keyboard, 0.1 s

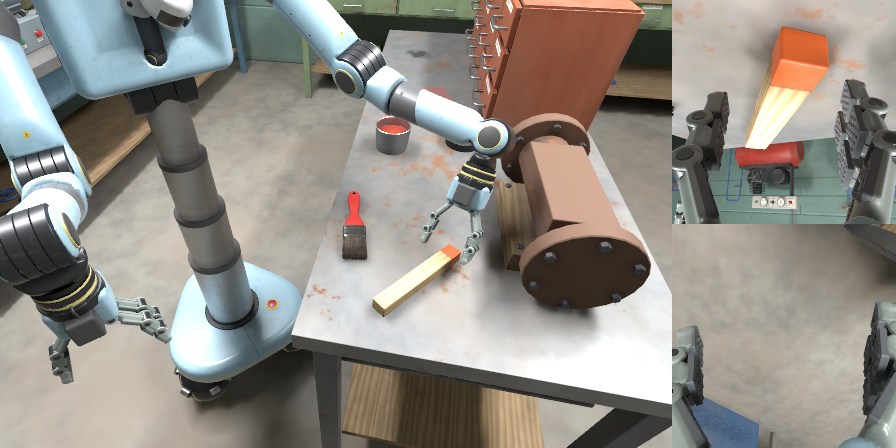R -315 516 276, 0 100 0, 84 0 55, 104. L 214 578 532, -32 85 -41, 79 0 -62, 75. Camera 1480, -1 69 72, 100 1 0

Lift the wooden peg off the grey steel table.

L> a2 f5 s2
